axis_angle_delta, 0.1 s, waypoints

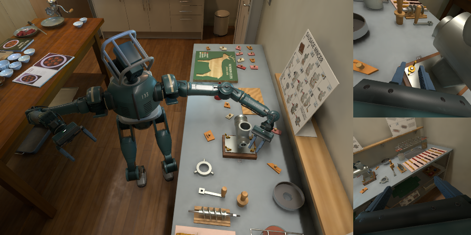R 432 -239 339, 66 64 -40, 70 -72 0, 110. L 441 600 65, 47 -65 -60, -81 -59 1, 34. Base. Camera 1080 74 1118, -68 11 -73, 21 98 -5

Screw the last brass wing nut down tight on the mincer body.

left position: -0.6 0.9 1.6; rotation: 0.83 0.44 -0.35 0.3; gripper: 7.4
base: 0.0 0.0 0.0
